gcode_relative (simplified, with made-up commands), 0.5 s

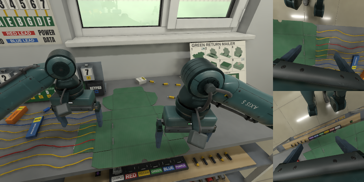R 330 -122 141, 0 0 -100, 0 100 0, 110. L 409 183 136, 0 0 -100, 0 100 0, 110. Base. Head 0 34. Camera 118 1 462, 83 0 -56, 0 -100 0

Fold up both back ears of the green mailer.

M100 (base) 16.1 -63.9 5.4
